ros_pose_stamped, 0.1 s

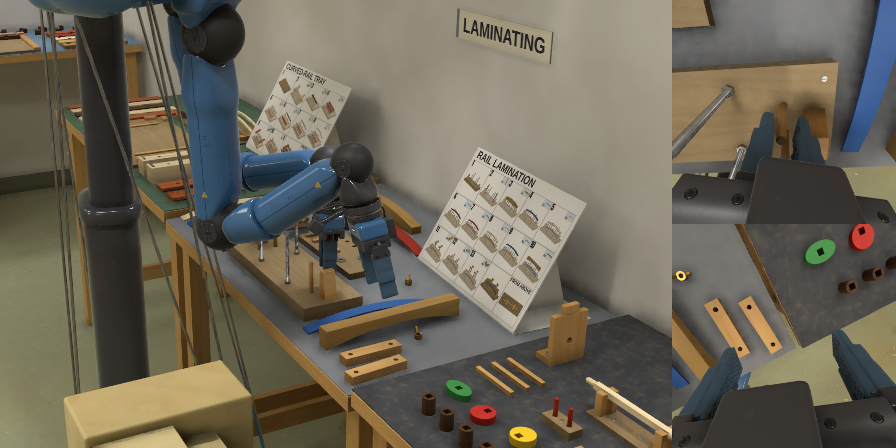R 338 -433 197, 21 -17 -96, -2 -98 17, 94. L 323 -87 90, 0 0 -100, 1 -100 0, 22. Base. Camera -126 -1985 935, 22 91 -36, 97 -24 1
right_pose: {position: {x: 0.3385, y: -0.4334, z: 0.1972}, orientation: {x: 0.991, y: 0.001, z: 0.105, w: 0.087}}
right_gripper: {position: 0.0940}
left_pose: {position: {x: 0.3228, y: -0.0866, z: 0.0899}, orientation: {x: 1.000, y: 0.003, z: 0.000, w: 0.001}}
left_gripper: {position: 0.0224}
base: {forward: 0.0000, left: 0.0000, turn_left: 0.000}

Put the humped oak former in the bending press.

right_pose: {position: {x: 0.3387, y: -0.4333, z: 0.1972}, orientation: {x: 0.991, y: 0.001, z: 0.105, w: 0.087}}
left_pose: {position: {x: 0.3230, y: -0.0865, z: 0.0937}, orientation: {x: 1.000, y: 0.003, z: 0.000, w: 0.001}}
base: {forward: -0.0001, left: 0.0000, turn_left: 0.000}
